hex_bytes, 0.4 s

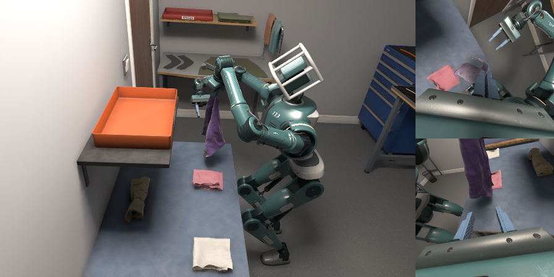R 26 847 1490, 20 52 -83, -97 -1 -24, 48. L 70 627 1307, -12 89 44, 68 -25 69, 3. Base. Camera 1028, 3 56 83, 100 -6 0

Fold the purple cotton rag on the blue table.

85290D949AA47D96588F6800800800800800800F20800800800
